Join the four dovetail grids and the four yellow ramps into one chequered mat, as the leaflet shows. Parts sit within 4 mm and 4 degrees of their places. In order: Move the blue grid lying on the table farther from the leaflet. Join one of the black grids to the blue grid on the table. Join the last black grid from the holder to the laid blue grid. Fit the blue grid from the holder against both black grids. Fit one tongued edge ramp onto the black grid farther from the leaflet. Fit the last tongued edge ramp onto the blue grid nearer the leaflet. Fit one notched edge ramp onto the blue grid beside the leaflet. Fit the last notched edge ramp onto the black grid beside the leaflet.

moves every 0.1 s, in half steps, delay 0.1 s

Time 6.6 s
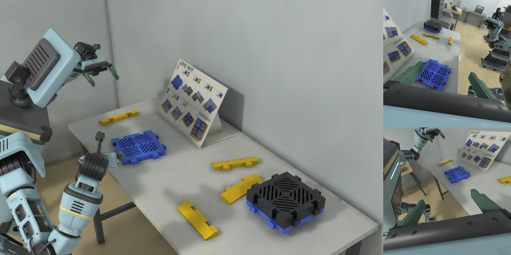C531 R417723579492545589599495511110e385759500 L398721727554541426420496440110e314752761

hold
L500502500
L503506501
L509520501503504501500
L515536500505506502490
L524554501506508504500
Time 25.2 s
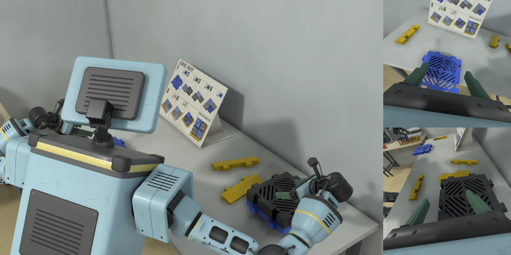C531 R575753563447554566577499564089e547752483 L382750671565558550561500421088e290750602

R569562469492512497500
R554552473492510497500
R539542479495510498500
R522526486
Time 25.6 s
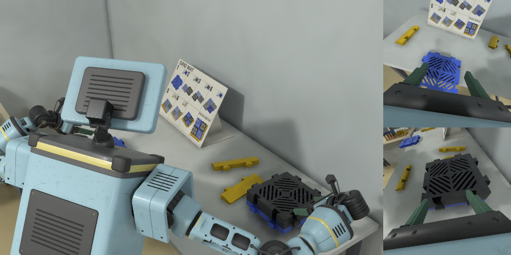C531 R589766556454558567582500557089e548749484 L382749671565558550561500421088e290750603

R510514493
R504504498499502498500
hold
hold
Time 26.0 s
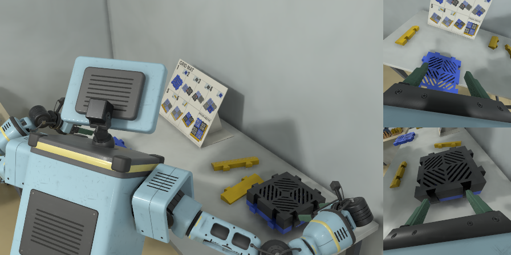C531 R593769554456559568584500554089e548750484 L382749672565557550561500421088e290750602

hold
hold
R500502504
R498506510
R496510517
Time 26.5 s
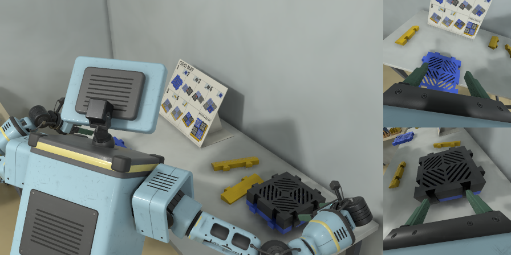C531 R593770555457559568584500554089e548750484 L382749671565557550561500421088e290750602

R494512522500498500500
R492514523
R491514519
R490512517
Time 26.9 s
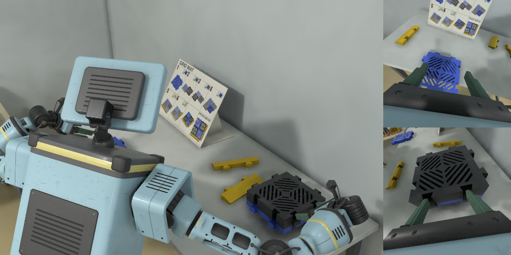C531 R591773559456559568584500555089e548751486 L382750672565557550561500421088e290750602

R491512515
R494510511
R496506506
hold
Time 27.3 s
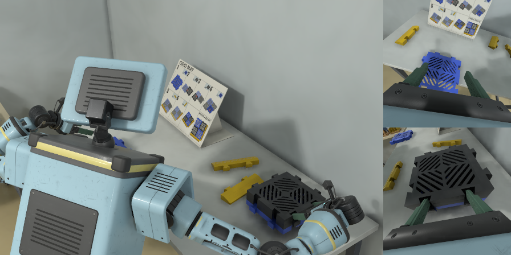C531 R589775562456559568584500555089e547753486 L382750672565557550561500421088e290750602

hold
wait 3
R500500500500500500471
hold
hold
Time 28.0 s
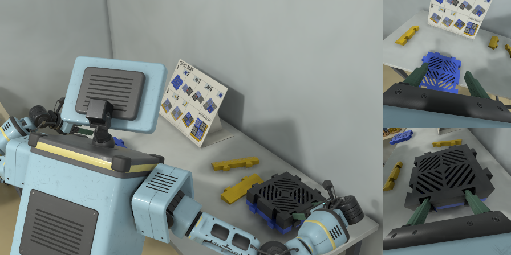C531 R589775562456559568584500554078e547753486 L382749672565557550561500421088e290750602

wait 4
R500498500
R500490500
R500482500
R500476500
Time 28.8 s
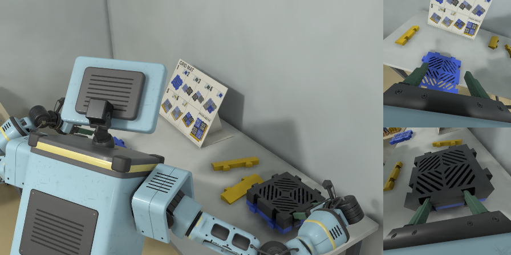C531 R589774562456560567584500554078e547753486 L382750672565557550561500421088e290750602

R500474500
R500476500
R500484500
hold
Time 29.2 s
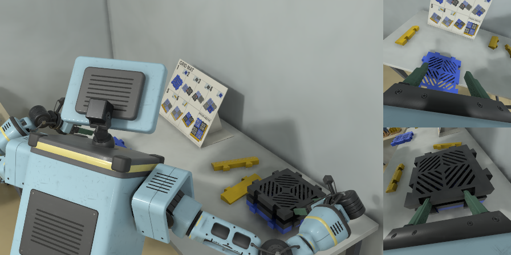C531 R589769562456560567584500554078e548750486 L382749672565557550561500421088e290750602

R498498501503500503500
hold
hold
hold
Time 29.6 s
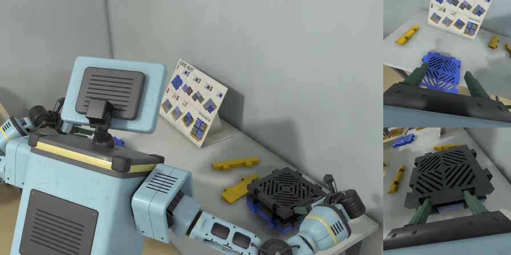C531 R589769562456559568584500554078e548751486 L382749672565557550561500421088e290750602

R500496500
R497490503
R491478508
R484466513
R473448524
